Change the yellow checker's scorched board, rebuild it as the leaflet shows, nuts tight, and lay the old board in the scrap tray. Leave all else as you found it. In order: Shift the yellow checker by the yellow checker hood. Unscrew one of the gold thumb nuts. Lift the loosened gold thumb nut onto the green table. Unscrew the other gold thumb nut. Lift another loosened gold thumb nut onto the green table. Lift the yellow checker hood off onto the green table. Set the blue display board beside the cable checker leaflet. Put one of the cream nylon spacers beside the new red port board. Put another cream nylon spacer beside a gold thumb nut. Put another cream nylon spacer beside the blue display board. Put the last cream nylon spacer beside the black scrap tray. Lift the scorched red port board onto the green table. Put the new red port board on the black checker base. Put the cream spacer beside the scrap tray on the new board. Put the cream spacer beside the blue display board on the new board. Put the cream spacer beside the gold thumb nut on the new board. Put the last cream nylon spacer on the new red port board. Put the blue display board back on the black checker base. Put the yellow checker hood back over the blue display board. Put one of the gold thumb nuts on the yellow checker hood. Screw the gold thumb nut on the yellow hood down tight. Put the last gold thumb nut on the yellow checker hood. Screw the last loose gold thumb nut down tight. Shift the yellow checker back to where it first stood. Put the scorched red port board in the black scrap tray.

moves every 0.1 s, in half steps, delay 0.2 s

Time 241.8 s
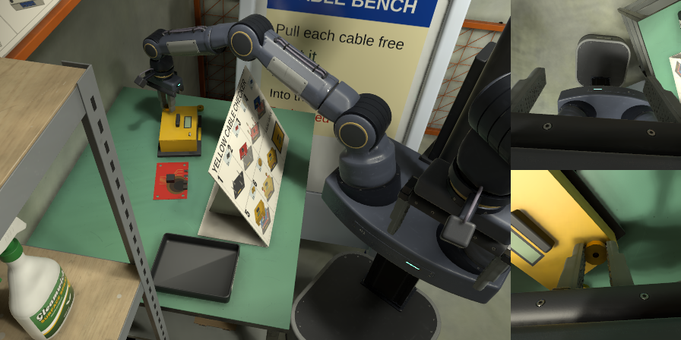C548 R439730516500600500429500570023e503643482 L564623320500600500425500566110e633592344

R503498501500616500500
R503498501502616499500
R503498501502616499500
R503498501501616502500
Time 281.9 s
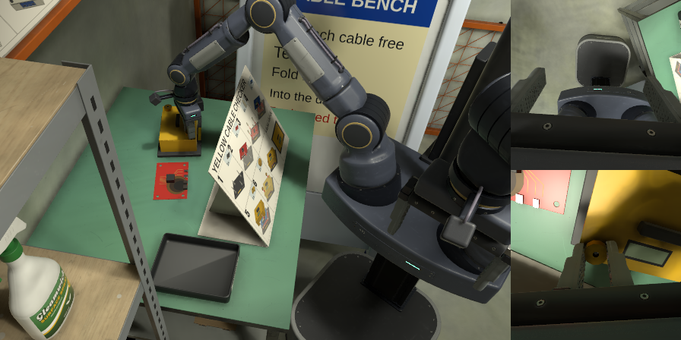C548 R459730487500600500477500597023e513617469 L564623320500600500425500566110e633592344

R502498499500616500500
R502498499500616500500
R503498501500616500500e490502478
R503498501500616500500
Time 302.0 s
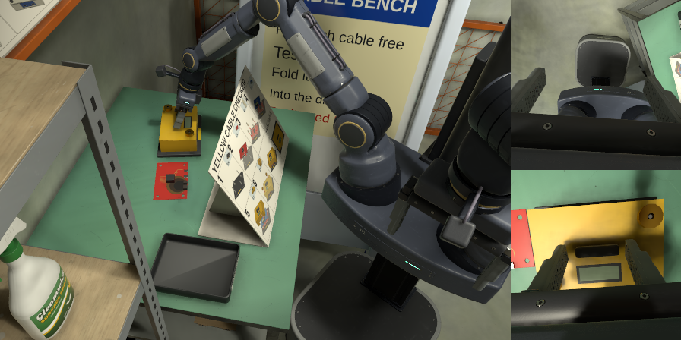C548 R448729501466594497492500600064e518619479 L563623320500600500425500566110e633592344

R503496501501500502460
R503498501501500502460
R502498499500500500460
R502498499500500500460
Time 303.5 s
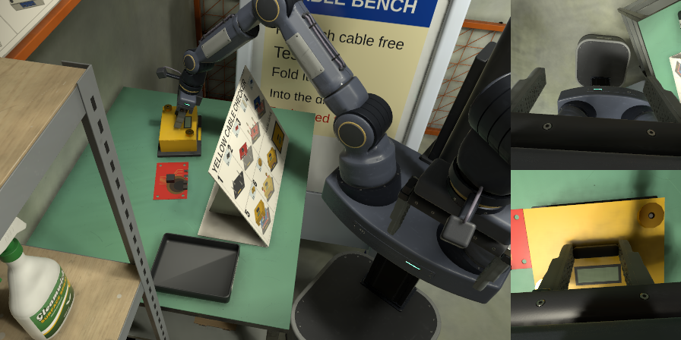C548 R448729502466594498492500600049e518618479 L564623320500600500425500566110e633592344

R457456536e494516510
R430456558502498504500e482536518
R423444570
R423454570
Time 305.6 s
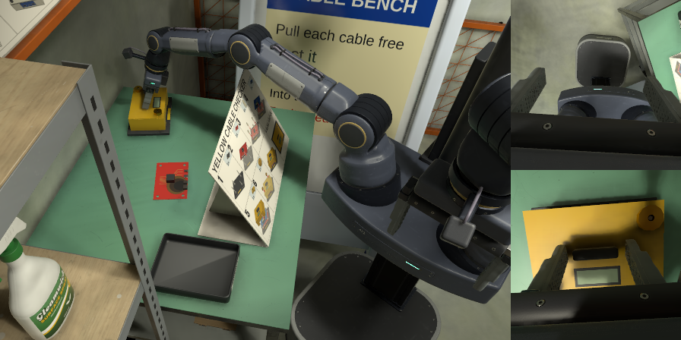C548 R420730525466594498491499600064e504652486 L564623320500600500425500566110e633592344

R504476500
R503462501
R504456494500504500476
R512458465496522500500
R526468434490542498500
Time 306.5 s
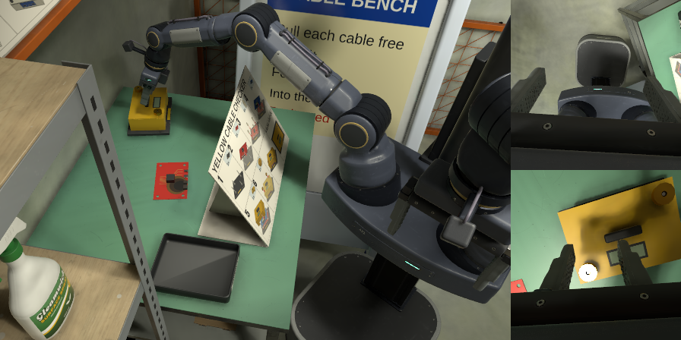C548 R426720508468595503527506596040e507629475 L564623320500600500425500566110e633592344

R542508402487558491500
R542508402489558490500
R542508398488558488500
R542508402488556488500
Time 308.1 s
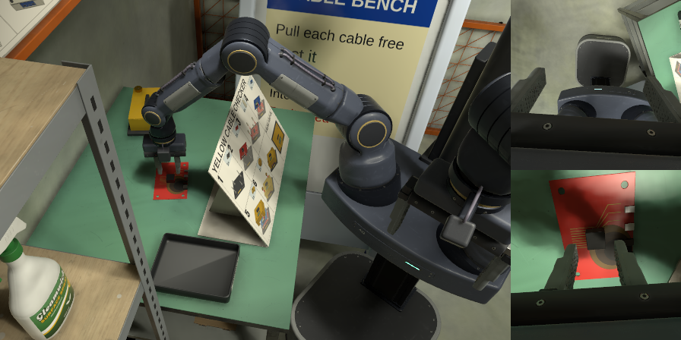C548 R447738455500600500600500507040e501624441 L564623320500600500425500566110e633592344

R503542501
R503534501501500502500
R504520500
hold
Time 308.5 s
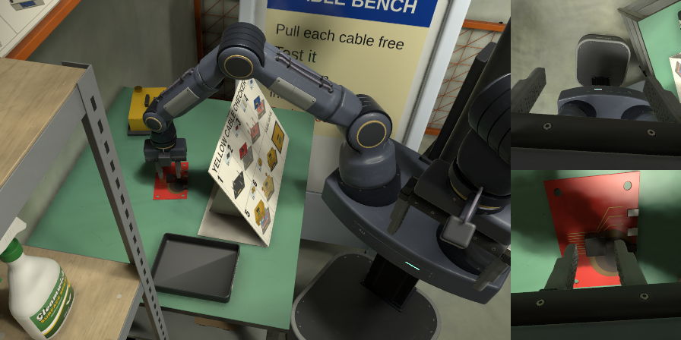C548 R447745455500600500600500507040e498629441 L563623320500600500425500566110e633592344

hold
R502498499500500500460
hold
hold
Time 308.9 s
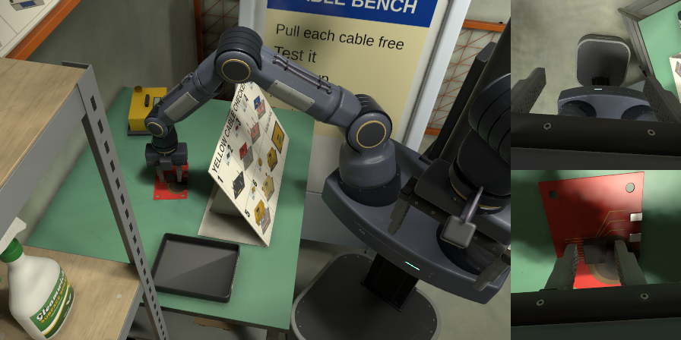C548 R447747455500600500600500507040e497629441 L564623320500600500425500566110e633592344

hold
hold
hold
hold
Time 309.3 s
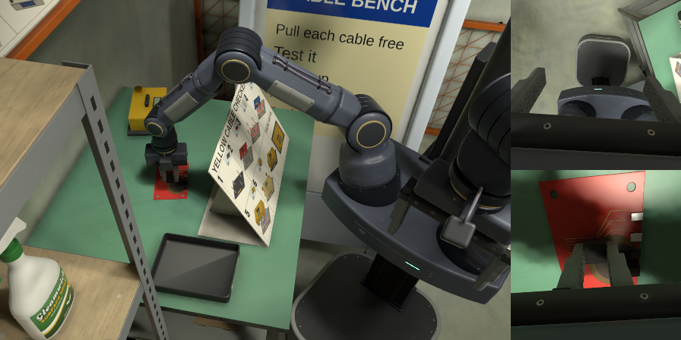C548 R447747455500600500600500507023e497629441 L564623320500600500425500566110e633592344

hold
R503486501
R501472497500496500500
R496456473500484500500
R489446443500470500500
R485454417500460500500
R481466405500456500500
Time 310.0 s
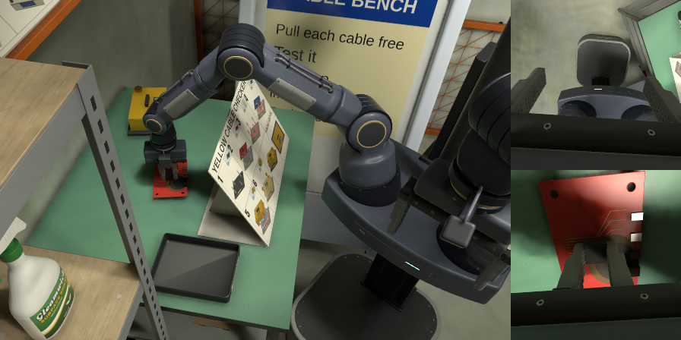C548 R446739450500600500598500518023e500625439 L564623320500600500425500566110e633592344

R481476399501456502500
R481478399500456500500
R485480394500456500500
R495484396500456500500
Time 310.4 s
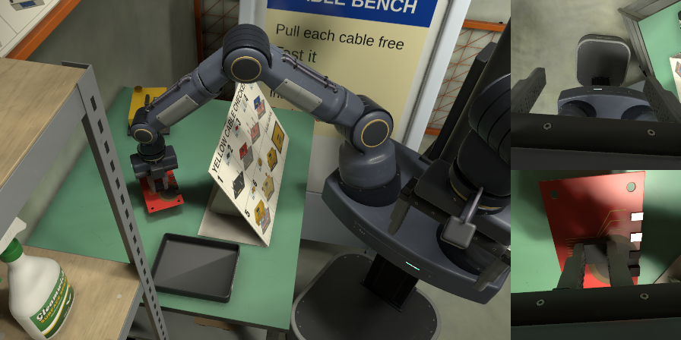C548 R442734432500600500589500545023e501624431 L563623320500600500425500566110e633592344

R506486395498458501500
R516490395498458501500
R530494399500456500500
R544498406500456500500
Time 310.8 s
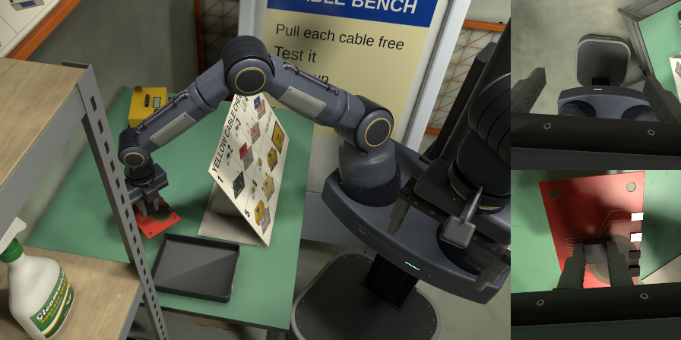C548 R441731410500600500571500570023e502624422 L564623320500600500425500566110e633592344

R563504414500456500500e518486474
R577506428500458500500
R586508444500458500500
R590510457500458500500
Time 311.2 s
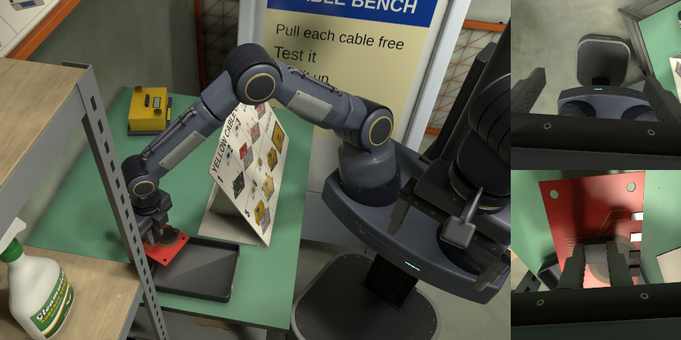C548 R453732389500600500541500591023e506622416 L564623320500600500425500566110e633592344

R578510469500466500500
R559506479500476500500
R531502490500488500500
hold
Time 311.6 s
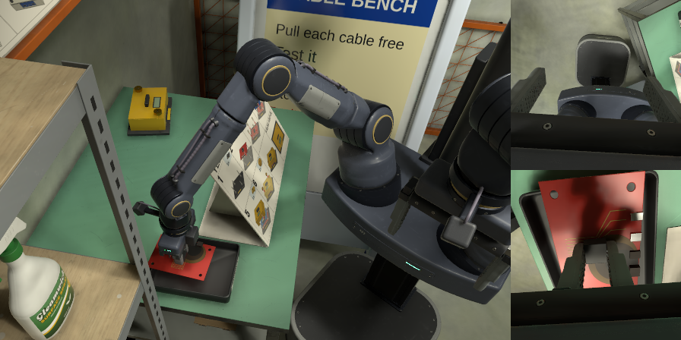C548 R469734381499600500518500598023e511617413 L564623320500600500425500566110e633592344

hold
hold
R503498501
R503500501
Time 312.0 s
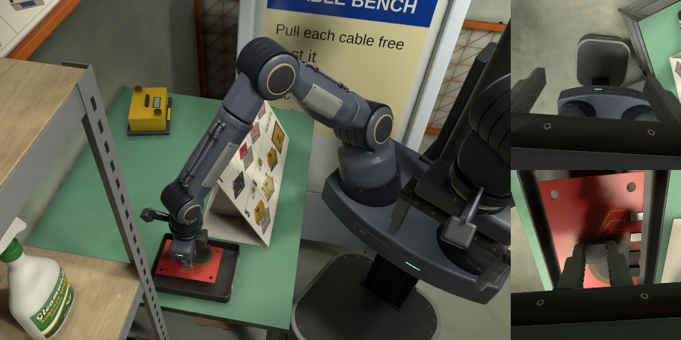C548 R470735381499600500516500599023e511617413 L564623320500600500425500566110e633592344

R503516501
R502534504
R502546504
R502546504
R501530502
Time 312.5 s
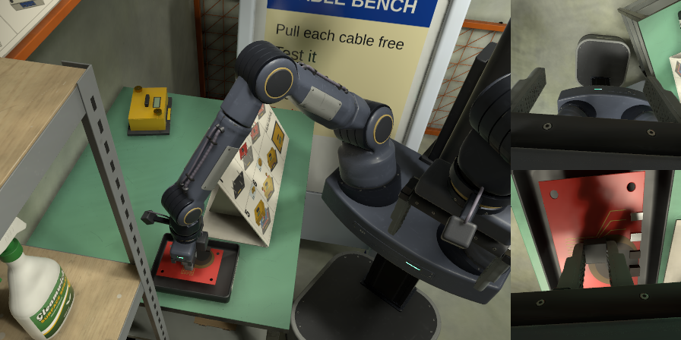C548 R470740381500600500516500599023e509621411 L564623320500600500425500566110e633592344

R503512501500500500517
R503502501
hold
hold
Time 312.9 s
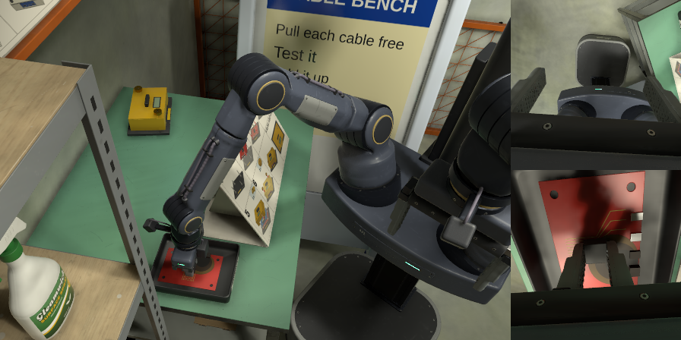C548 R470745382500600500516500599023e507624410 L564623320500600500425500566110e633592344

hold
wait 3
R503486501
R503470501
R503452501
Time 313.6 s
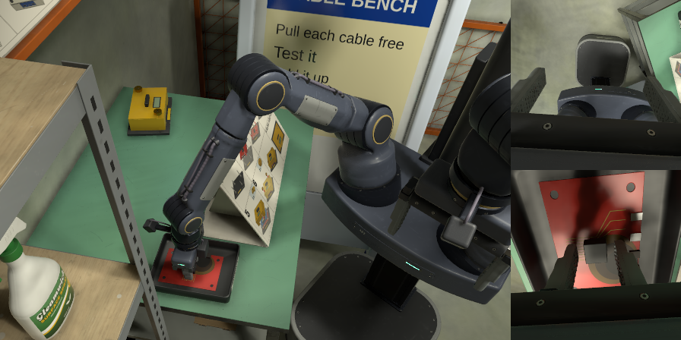C548 R470745382500600500516500599040e507623410 L564623320500600500425500566110e633592344

R504440500500500500540
R513424500500500500540
R525410501500500500540
R538406500500500500540
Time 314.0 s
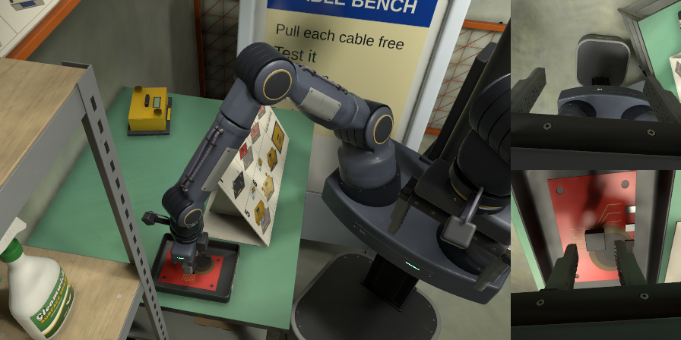C548 R471733382500600500516500599041e512615414 L564623320500600500425500566110e633592344

R544406499500500500540
R548410499500500500540
R551408500
R552410502
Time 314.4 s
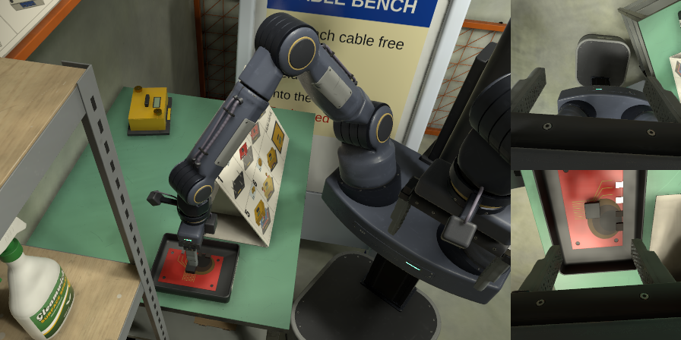C548 R479713381499600500516500599099e523603421 L564623320500600500425500566110e633592344

R554416506
R558438523
R561468544
R557494564
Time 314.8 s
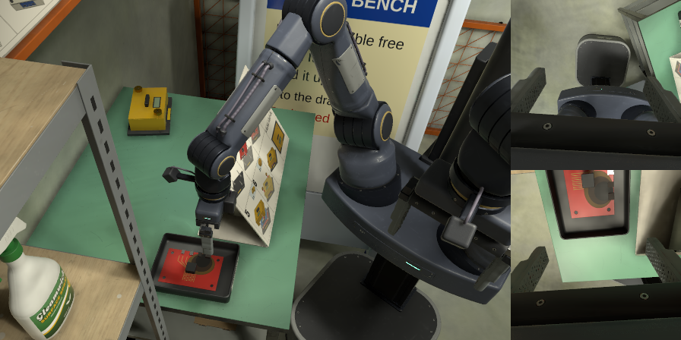C548 R489698382499600500516500599110e535595432 L564623320500600500425500566110e633592344

R551508575
R541512567
R529508548
R516504524
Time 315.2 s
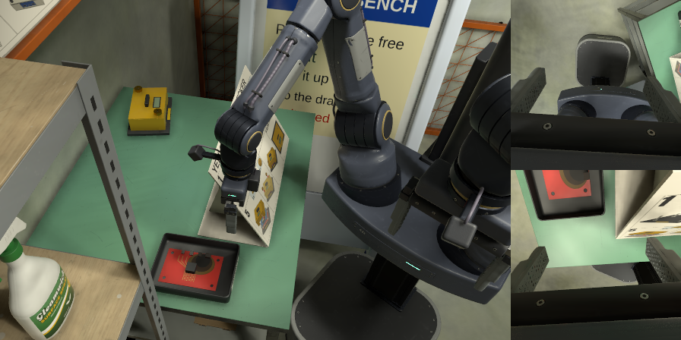C548 R501697397499600500516500599110e542592445 L564623320500600500425500566110e633592344

hold
hold
hold
hold
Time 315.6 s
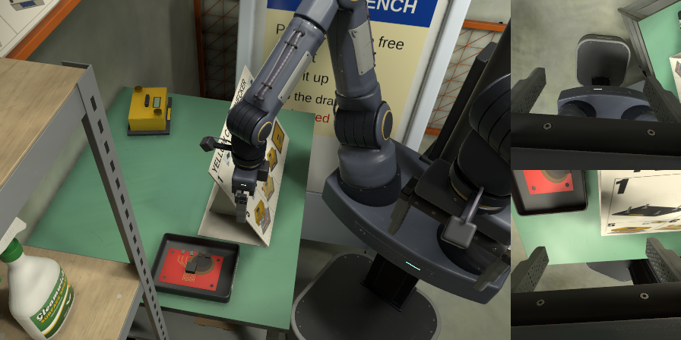C548 R502698400499600500516500599110e543591448 L564623320500600500425500566110e633592344

hold
R501500502
hold
hold
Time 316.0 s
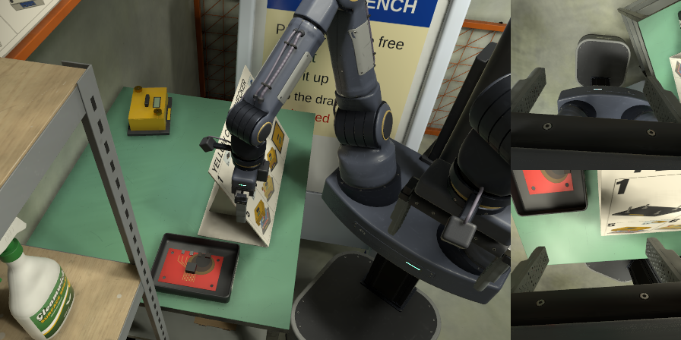C548 R502698400499600500516500599110e543591447 L564623320500600500425500566110e633592344

hold
hold
hold
hold
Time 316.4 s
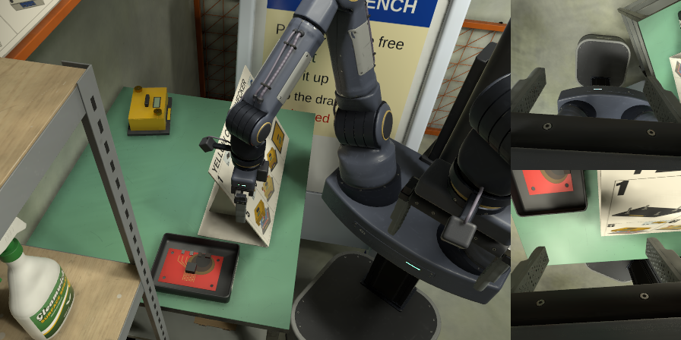C548 R502698400499600500516500599110e543591447 L564623320500600500425500566110e633592344

done
